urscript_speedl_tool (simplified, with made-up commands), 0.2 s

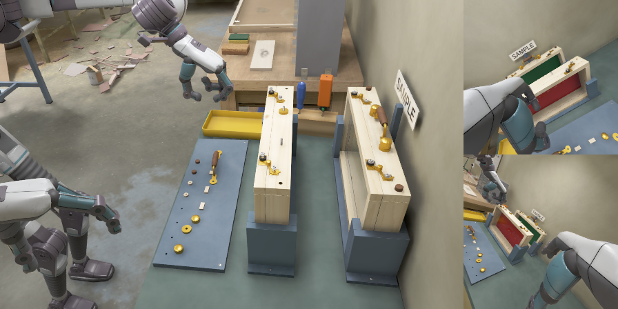R -281 436 360, 27 96 11, 90 -29 33, 119, tips 21 -14 152, 30 130 154, 6 130 155. L -94 474 838, -3 100 -4, -99 -2 14, 16, tips 24 -33 133, 26 -84 135, 9 -55 93. Base. Camera 783, -4 62 79, 100 6 0

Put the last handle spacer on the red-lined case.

right: speedl(in_tool([0.000, 0.000, 0.000, 0.00, 0.00, 0.00]), a=5)
right: rq_move(0)
right: set_thumb([0.000, 0.000, 0.000])
right: set_index([0.000, 0.000, 0.000])
right: set_middle([0.000, 0.000, 0.000])
left: speedl(in_tool([0.114, 0.153, 0.099, 0.02, -0.05, 0.01]), a=5)
left: rq_move(222)
left: set_thumb([0.000, 0.000, 0.000])
left: set_index([0.000, 0.000, 0.000])
left: set_middle([0.000, 0.000, 0.000])
set_base([0.000, 0.000, 0.00])
